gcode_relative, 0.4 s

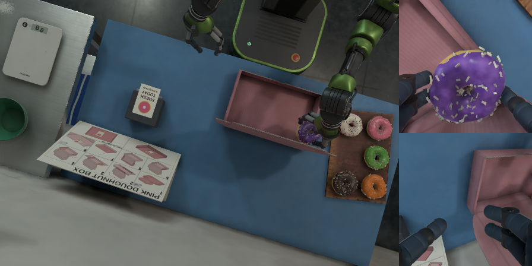R 456 -301 232, 38 40 -83, -17 92 36, 43, tips 0 -30 145, 12 29 147, -12 30 146. L 606 132 108, 14 -15 -98, 72 69 0, 74, tips 0 45 146, 12 -46 147, -12 -45 147. Base. Camera 768 -239 1377, -3 -1 -100, -29 96 0

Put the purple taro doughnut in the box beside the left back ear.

T1 G91 G1 X0.0 Y-0.6 Z-0.2 A0.0 B0.0 C0.0 S42.8
T2 G91 G1 X2.6 Y-21.0 Z-51.2 A0.0 B0.0 C0.0 S58.4
